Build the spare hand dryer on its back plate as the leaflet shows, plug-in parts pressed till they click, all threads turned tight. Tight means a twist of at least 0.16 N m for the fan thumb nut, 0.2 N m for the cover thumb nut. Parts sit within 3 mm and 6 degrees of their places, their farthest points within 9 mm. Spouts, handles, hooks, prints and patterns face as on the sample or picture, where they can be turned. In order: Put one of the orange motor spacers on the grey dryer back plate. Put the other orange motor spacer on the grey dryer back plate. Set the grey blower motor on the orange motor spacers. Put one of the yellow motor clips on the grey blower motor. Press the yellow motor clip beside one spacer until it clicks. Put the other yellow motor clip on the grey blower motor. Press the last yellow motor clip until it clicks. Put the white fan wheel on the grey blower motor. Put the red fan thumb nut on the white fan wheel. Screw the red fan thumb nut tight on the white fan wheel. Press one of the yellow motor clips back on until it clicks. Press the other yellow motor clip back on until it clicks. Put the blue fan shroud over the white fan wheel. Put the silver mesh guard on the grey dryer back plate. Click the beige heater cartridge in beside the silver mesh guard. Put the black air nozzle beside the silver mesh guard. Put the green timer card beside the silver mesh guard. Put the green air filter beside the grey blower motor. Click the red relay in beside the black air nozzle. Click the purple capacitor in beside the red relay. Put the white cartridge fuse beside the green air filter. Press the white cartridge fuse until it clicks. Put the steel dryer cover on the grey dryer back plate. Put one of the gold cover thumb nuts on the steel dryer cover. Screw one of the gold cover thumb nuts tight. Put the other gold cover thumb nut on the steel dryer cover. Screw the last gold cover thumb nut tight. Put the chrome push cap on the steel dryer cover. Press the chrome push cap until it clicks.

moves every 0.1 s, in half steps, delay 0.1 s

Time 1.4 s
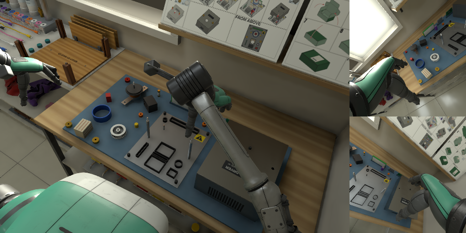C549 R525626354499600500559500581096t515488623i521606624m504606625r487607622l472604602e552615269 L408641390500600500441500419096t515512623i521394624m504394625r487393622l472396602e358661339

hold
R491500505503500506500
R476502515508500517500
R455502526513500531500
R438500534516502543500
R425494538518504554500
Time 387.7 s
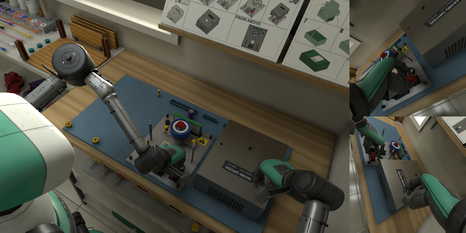C549 R568664325500600500484500599011t515534625i524560626m506560625r490540566l479539559e531636235 L510693355500600502446501416014t514468624i523438625m506438625r490457556l478458551e440615390

hold
hold
L501506504
L501508504
L500510503e503500497
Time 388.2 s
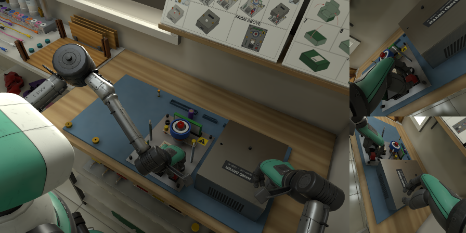C549 R568664325500600500484500599011t515534625i524560626m506560625r490540566l479539559e531636235 L510693355500600501446501416014t514468624i523438625m506438625r490457556l478458551e440616389

L498512504e501500499
Le501500499
hold
hold
hold
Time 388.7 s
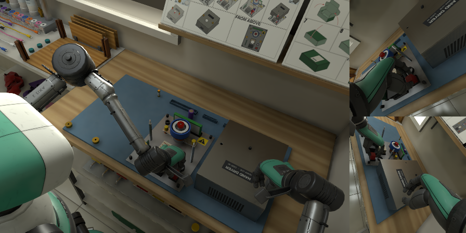C549 R568664325500600500484500599011t515534625i524560626m506560625r490540566l479539559e531635235 L510694355500600502446501416014t514468624i523439625m506438625r490457556l478458551e440615389

L500512503t502474490i499512495m500511495
L501516504t503471488i498514494m500512494
L501520504
L500520503i498513495
Lm499512495
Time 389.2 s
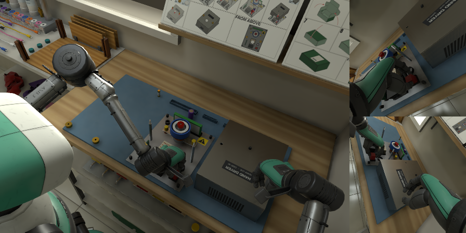C549 R568664325500600500484500599011t515534625i524560626m506560625r490540566l479539559e531635235 L510694355500600502446501416014t514468624i523440624m507439624r490457556l478458551e440616389

Lt505469487i498512496
L501518504
hold
hold
L501522504
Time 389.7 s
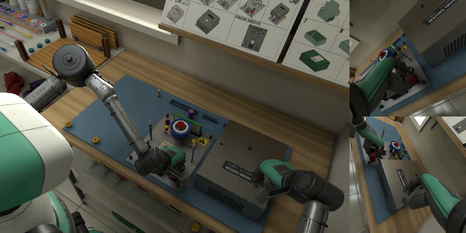C549 R568664325500600500484500599011t515534625i524560626m506560625r490540566l479539559e531635235 L510694355500600502446502416014t514468624i523439624m506438624r490457556l478458551e440616389

L503524503
hold
hold
L501526501
L501528501
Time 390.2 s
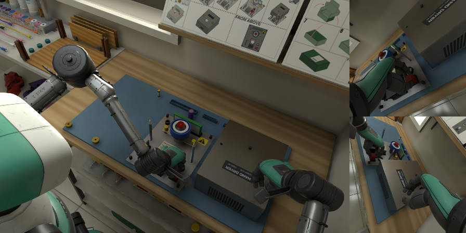C549 R568664325500600500484500599011t515534625i524560626m506560625r490540566l479539559e531635235 L511695355500600502446502416013t514467624i523439624m506438624r490457556l478458551e441616389

L501530501
L503532500
hold
L501526501
hold
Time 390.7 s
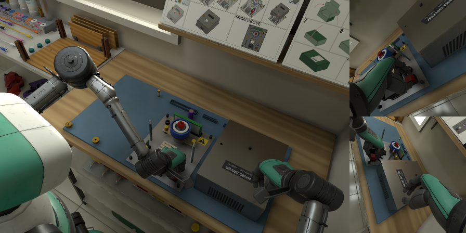C549 R568664325500600500484500599011t515534625i524560626m506560625r490540566l479539559e531635235 L511696355500600502447502416013t513467624i522439624m506438624r490457556l478458551e441617389

hold
L501516501t505472489i499511497
L500508503t505474490m499511496
L500502503t504475491i499510497m499510496
L500496503t504476491
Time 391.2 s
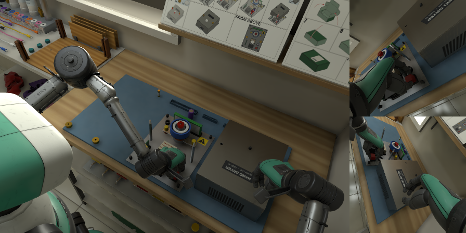C549 R568664325500600500484500599011t515534625i524560626m506560625r490540566l479539559e531636235 L511696355500600502446501416014t514468624i523439625m506438624r490457556l478458551e441616389

L500496503t504477491i499509497
L500496503t503477492m500509496
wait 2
Lt502483495i499506498m500507498
Lt501494498i500502499m500502499
Lt500501500i500499500m500499500
Li500499500
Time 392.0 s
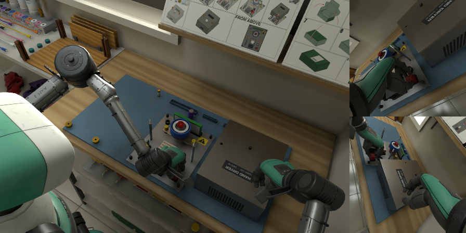C549 R568664326500600500484500599011t515534625i524560626m506560625r490540566l479539559e531635235 L511695355499600502446501416016t514469624i523438625m506438625r490457556l478458551e441616389

Lt500501500i500498500m500498500
Lt500501500i500497500m500497500
Lt500503499i500496500m500496500
Lt500503499i500498500m500498500
Lt500504500i500499500r500501501l500501501
